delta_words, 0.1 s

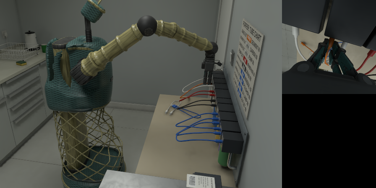R 456 640 1616, 0 100 -1, -19 -1 -98, 13. Base. Camera 1688, 0 41 91, 100 0 0

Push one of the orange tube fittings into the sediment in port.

R right 18 up 1 near 4 tipright 1 close 13 B500500500
